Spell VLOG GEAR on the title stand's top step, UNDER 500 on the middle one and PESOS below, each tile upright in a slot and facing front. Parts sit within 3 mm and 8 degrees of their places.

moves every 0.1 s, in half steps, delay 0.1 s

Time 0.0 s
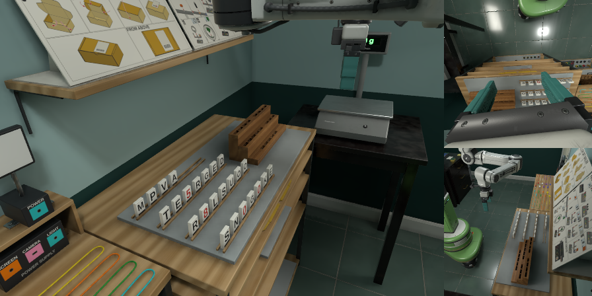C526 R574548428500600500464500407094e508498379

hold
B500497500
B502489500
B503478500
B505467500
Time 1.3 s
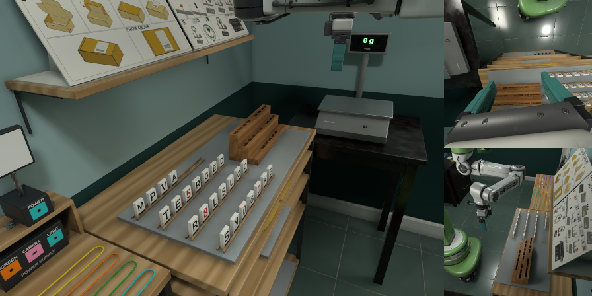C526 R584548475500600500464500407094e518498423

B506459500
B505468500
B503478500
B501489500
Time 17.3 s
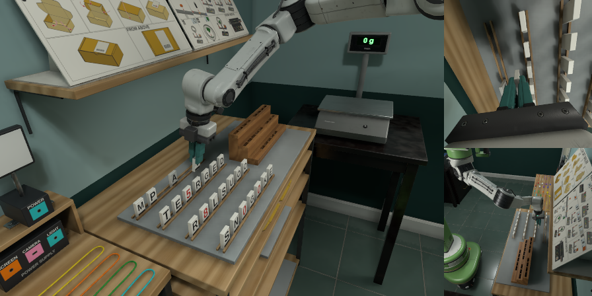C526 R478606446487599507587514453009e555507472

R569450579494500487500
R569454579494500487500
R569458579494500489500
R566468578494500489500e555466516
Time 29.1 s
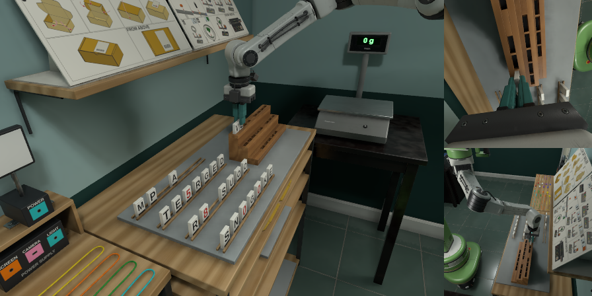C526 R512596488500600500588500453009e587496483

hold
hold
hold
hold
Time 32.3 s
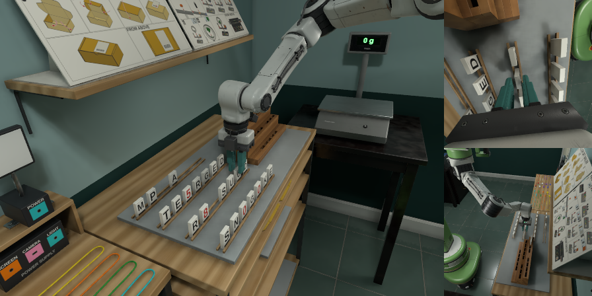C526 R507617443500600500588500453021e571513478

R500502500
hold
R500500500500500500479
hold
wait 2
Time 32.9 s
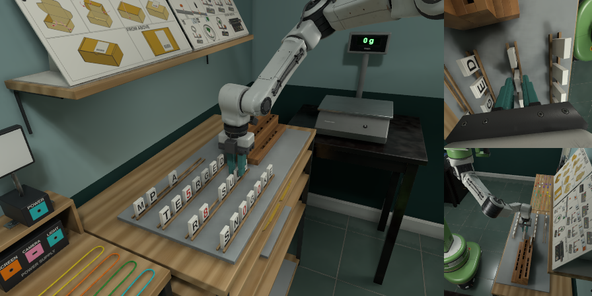C526 R507619443500600500588500453021e571514478

hold
hold
hold
hold
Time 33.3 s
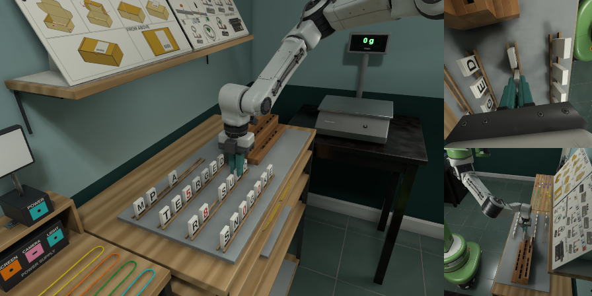C526 R507619443500600500588500453009e571514478

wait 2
R500480500
R501458502
R503442510
R506436519
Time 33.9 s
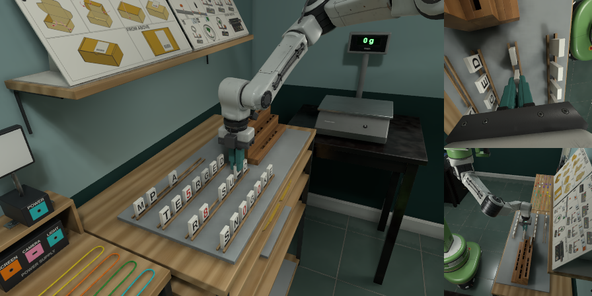C526 R507613443500600500588500453009e572511479

R515436539
R522438558e543438516
R531446578
R535452590
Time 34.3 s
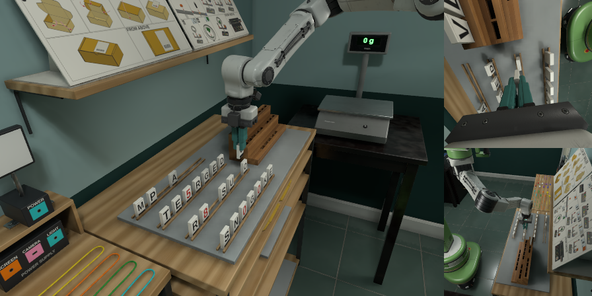C526 R510600453500600500588500453009e578500482

R536460600e555454508
R535468604e554460506
R531476606e543474503
R528482602e536482501
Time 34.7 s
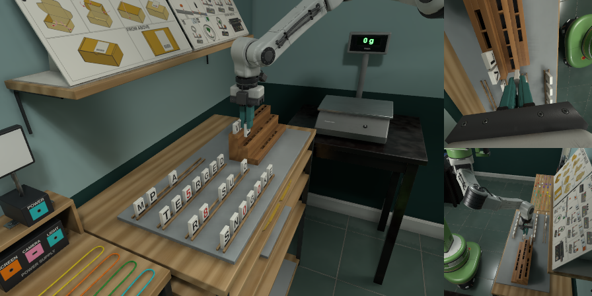C526 R518592474500600500588500453009e590490484

R519490593
R509494581
R494502561
R481508540
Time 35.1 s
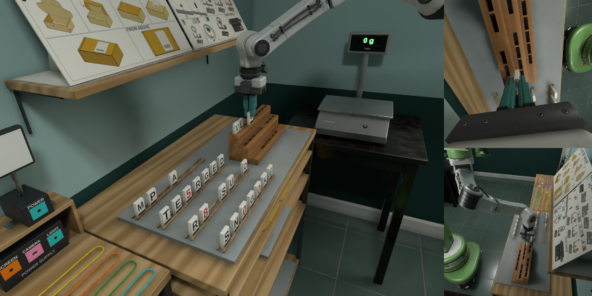C526 R521590492500600500588500453009e596489484

R474510519
R478508503
R487504498
hold
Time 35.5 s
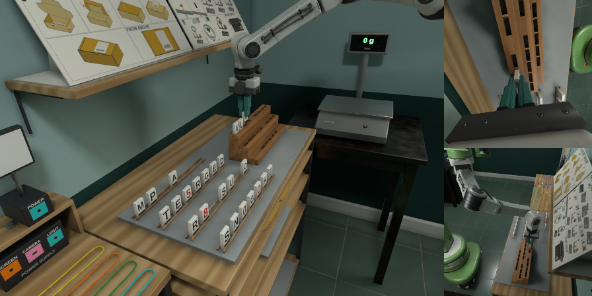C526 R517592496500600500588500453009e592492484

hold
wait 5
R500504500
R500508500
R500512500
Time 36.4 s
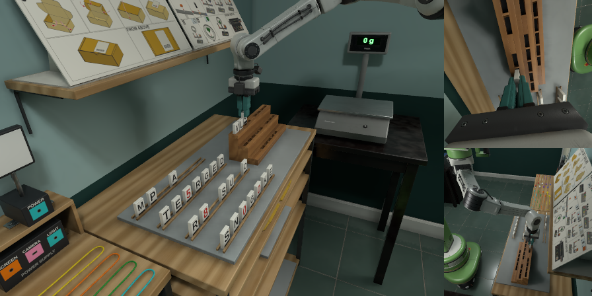C526 R516593496500600500588500453009e591493484

R500512500
R500510500e496500499
R500510500
R500508500
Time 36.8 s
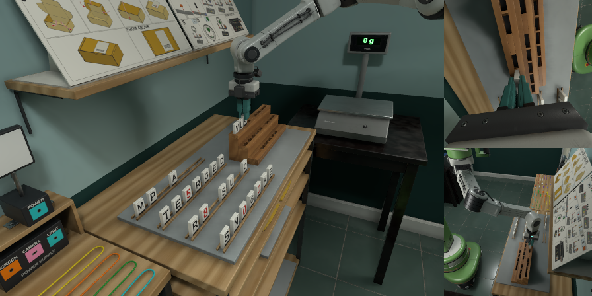C526 R516595496500600500588500453009e590494484

R502506499
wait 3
R500500500500500500510
R500500500500500500504
hold
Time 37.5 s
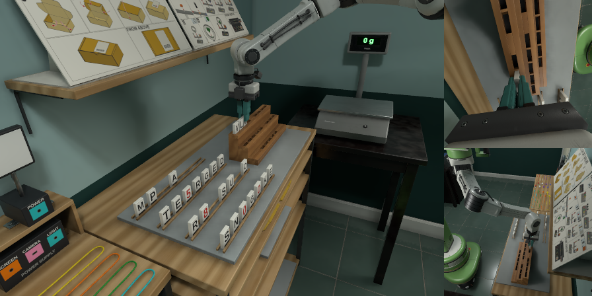C526 R516597496500600500588500453009e590495484

hold
hold
hold
hold
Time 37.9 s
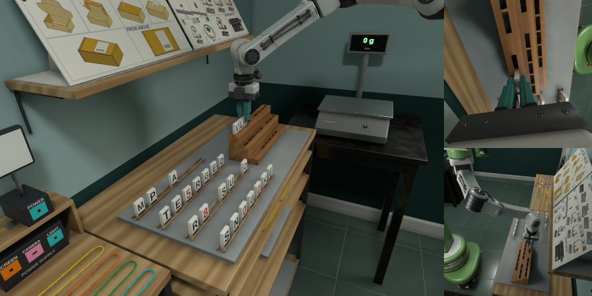C526 R516597496500600500588500453013e590495484

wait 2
R502474499
R499452496
R490450482
R476466464
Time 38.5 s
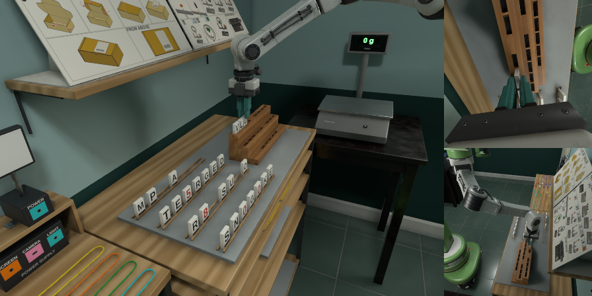C526 R516592496500600500588500453013e591492484

R466482446e469482495
R457496432500500500508
R452510421
R448522414e440518490
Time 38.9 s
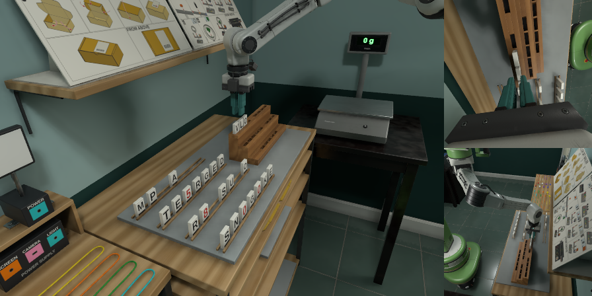C526 R510587485500600500588500453013e586488483

R445532411e433524486
R445542411e429534482
R446550414
R446554416
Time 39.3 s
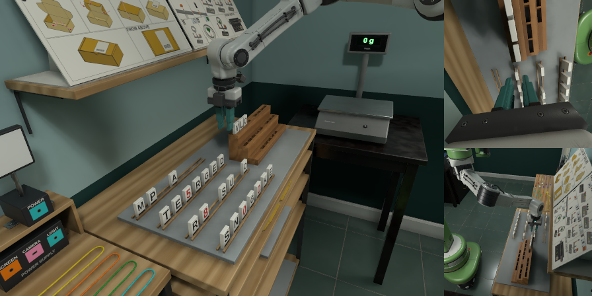C526 R498594467500600500588500453021e573494480

R449556419
R456554426e433544467
R461548437
R467540448
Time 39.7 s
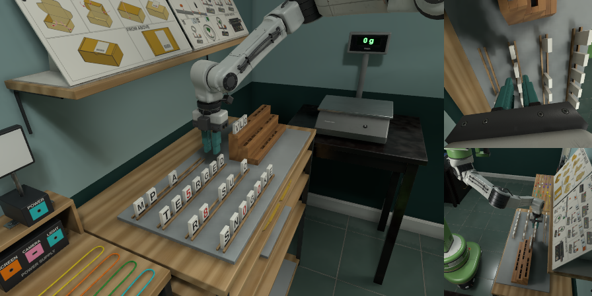C526 R488606450500600500588500453021e558504474

R478528465
R488516481
hold
R499500498
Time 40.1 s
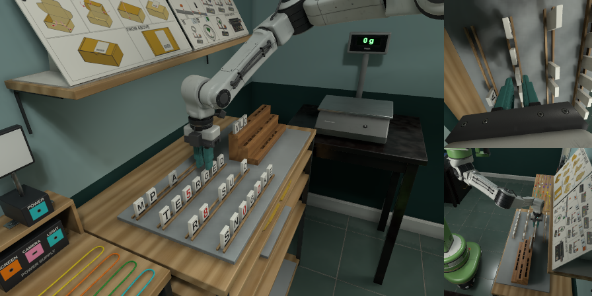C526 R482612442500600500588500453021e552510470

hold
hold
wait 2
R500516500
R500530500
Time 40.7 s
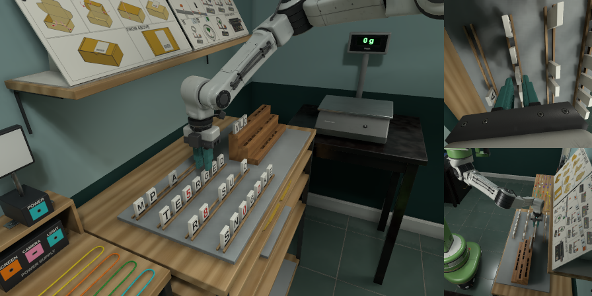C526 R482612442500600500588500453021e551510469

R502532499
R500522500
hold
hold
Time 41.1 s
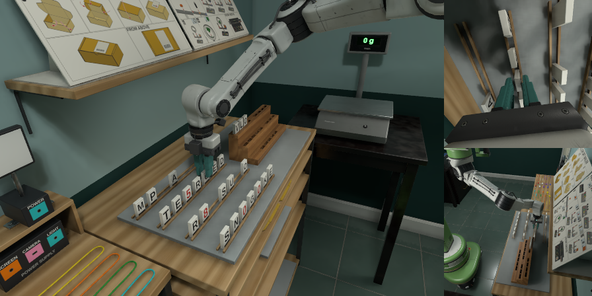C526 R482618442500600500588500453021e551514468

R500498500
R500500500500500500479
hold
hold
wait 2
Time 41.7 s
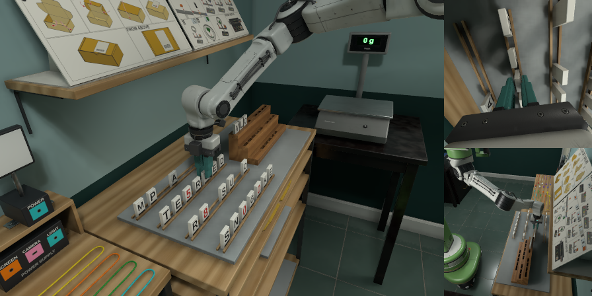C526 R482618442500600500588500453013e551515468

hold
hold
hold
R500480500
R501458502e501466508
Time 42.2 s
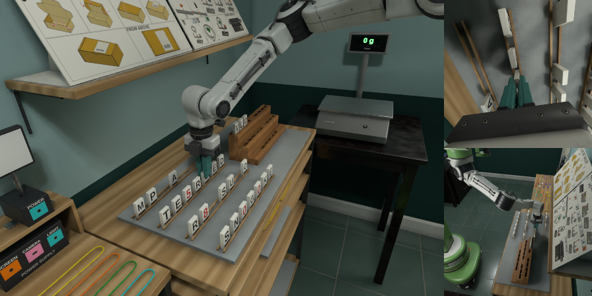C526 R482618442500600500588500453009e551515468

R505442509
R510438518
R517436533
R523436545
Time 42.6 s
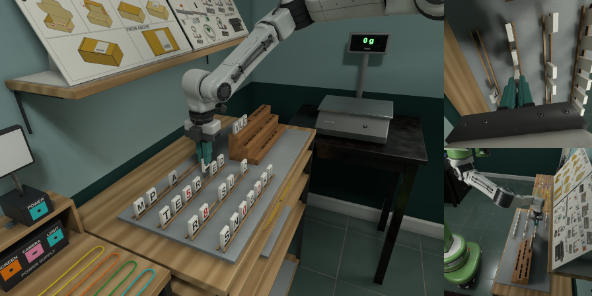C526 R483606444499600500588501453009e553507471

R530438562
R536440573
R543444583
R549448587e559448521
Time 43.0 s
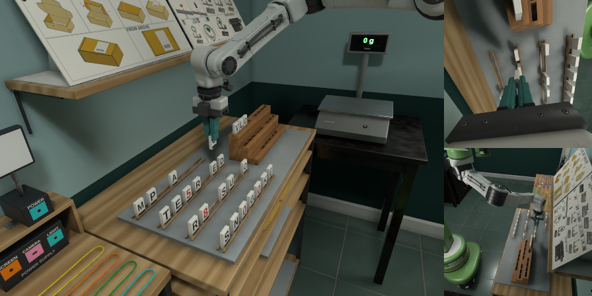C526 R490593458500600500588500453009e563498477

R552454591
R552458593
R555466594e561478514
R557470593e558480511
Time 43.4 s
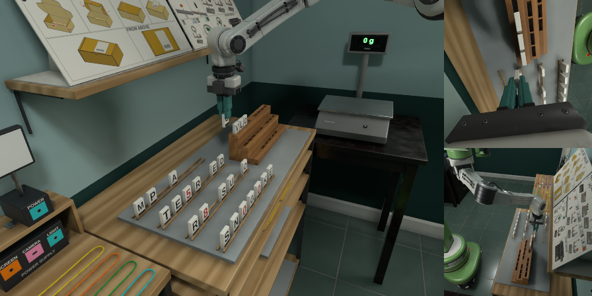C526 R501584477500600500588500453009e577489481

R558478591e553484508
R556486585e552492507
R551496574e544500505
R545506563e533508504
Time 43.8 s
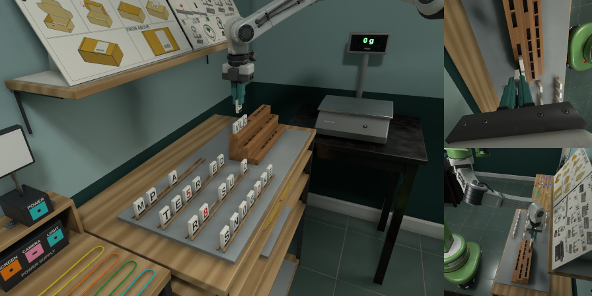C526 R513580496500600500588500453009e589486483

R538520547e522514504
R529532531
R517540514
R509544501
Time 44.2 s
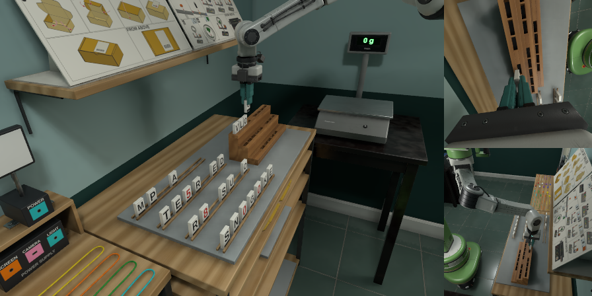C526 R520585504500600500588500453009e595488484

R503538495
R499526492
hold
hold
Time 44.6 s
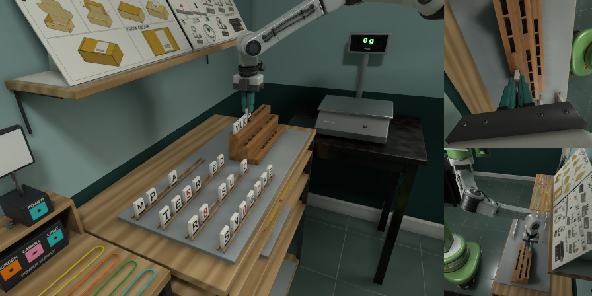C526 R521592503500600500588500453009e595494484

hold
hold
R500500500
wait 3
R500500500
R500506500
R500510500
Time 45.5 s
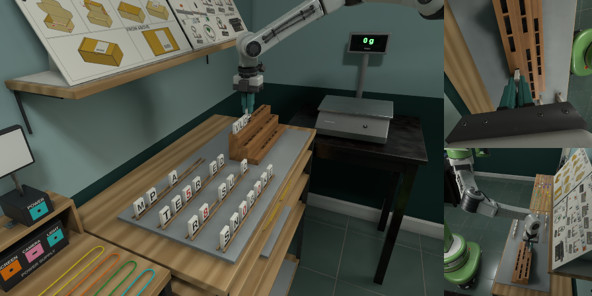C526 R520592503500600500588500453009e595494484

R500510500
R500510500e496500499
R500512500
R500512500
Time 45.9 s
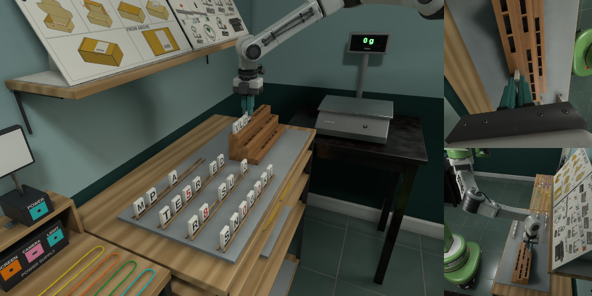C526 R520595504500600500588500453009e594495484

R499510498
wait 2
R502502499500500500510
R502502499500500500504
hold
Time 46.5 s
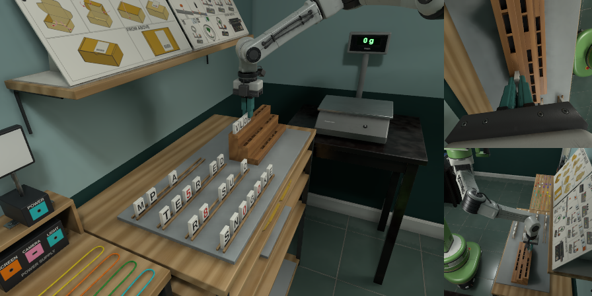C526 R520596503500600500588500453009e593496484

hold
R500500500
hold
hold
hold
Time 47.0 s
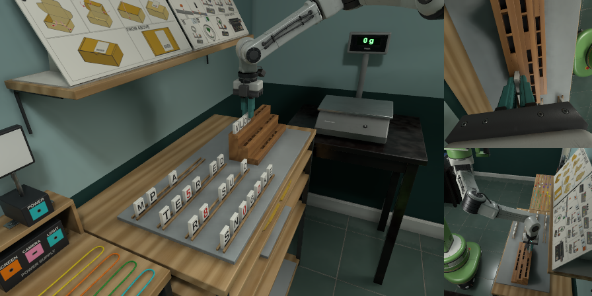C526 R520597503500600500588500453013e593496484

R500474500
R501452496
R499450477
R498468454e506466498
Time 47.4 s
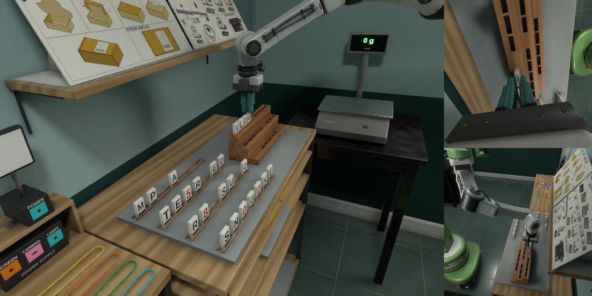C526 R520590503500600500588500453013e595493484

R495484430e499474498
R496496413500500500508e497484499
R493508397e489498499
R493516391e483504499
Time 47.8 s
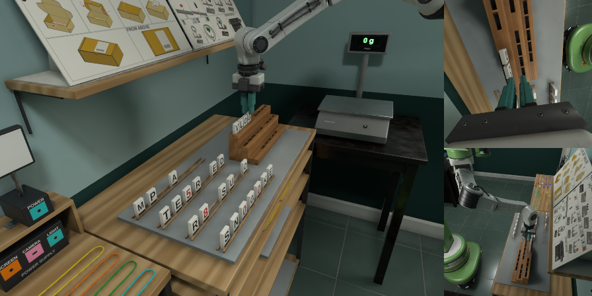C526 R519588487500600501588500453013e595488484

R494524387e477514499
R492526389e470524499
R492530389e468532499
R492534389e461540497
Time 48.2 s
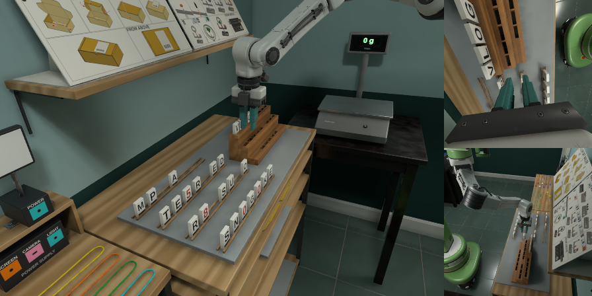C526 R518593464500600501588500453021e591490484

R493536391e453546496
R493536393e451552490
R493538391e445556486
R493540393
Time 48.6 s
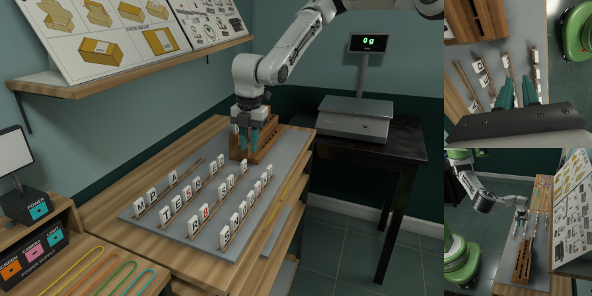C526 R516600441500600500588500453021e581500482

R493538397
R495536403
R496534415
R495528430
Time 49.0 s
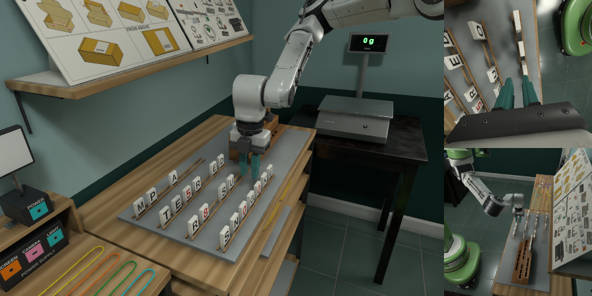C526 R515609420500600500588500453021e569513478

R496518453
R498510473
R501504489
R501500496
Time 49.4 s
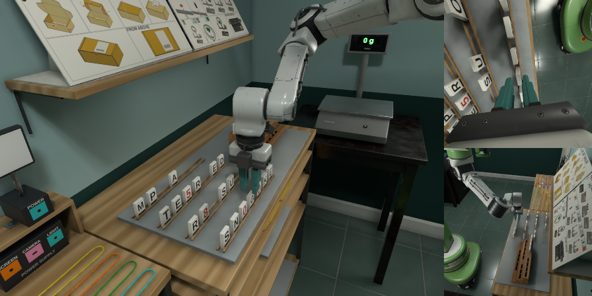C526 R514612411500600500588500453021e563520473

hold
hold
hold
R500516500e497504497
R500530500
